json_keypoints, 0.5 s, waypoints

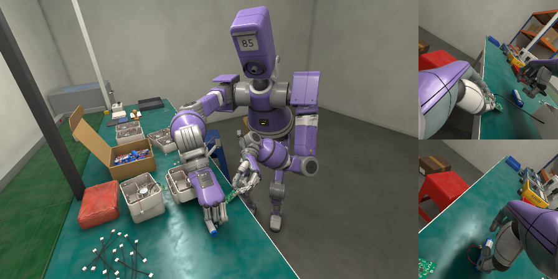R 735 11 44, -1 -1 -100, 68 74 -1, 20, tips 17 22 106, 17 71 108, 6 44 75, -10 40 66. L 585 19 28, 83 -42 -37, -45 -89 1, 7, tips 16 -42 124, 15 -75 126, 5 -54 123, -10 -40 66. Camera 1087 201 479, -79 -42 -45, -42 90 -9
{"right": {"points": [736.3, 11.4, 164.3, 721.2, -3.9, 44.6, 748.1, 25.4, 44.1], "thumb": [17.0, 22.5, 106.2], "index": [16.7, 70.9, 108.0], "middle": [6.1, 43.7, 74.5], "ring": [-10.0, 40.2, 66.4]}, "left": {"points": [485.9, 70.2, 72.7, 579.0, 7.1, 28.5, 591.4, 31.5, 28.2], "thumb": [16.0, -42.3, 123.7], "index": [15.4, -75.5, 126.3], "middle": [4.7, -53.9, 123.5], "ring": [-9.9, -40.2, 66.3]}}

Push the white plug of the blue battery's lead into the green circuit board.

{"right": {"points": [738.7, 8.4, 148.1, 726.0, -6.9, 28.1, 751.9, 23.8, 28.1], "thumb": [17.0, 22.2, 105.9], "index": [16.5, 70.9, 108.0], "middle": [6.0, 43.7, 74.4], "ring": [-10.0, 40.2, 66.3]}, "left": {"points": [485.8, 69.7, 72.7, 580.6, 10.0, 28.4, 589.6, 27.8, 28.2], "thumb": [15.5, -49.0, 121.2], "index": [15.0, -71.2, 125.8], "middle": [5.1, -52.5, 122.7], "ring": [-9.9, -40.8, 66.2]}}
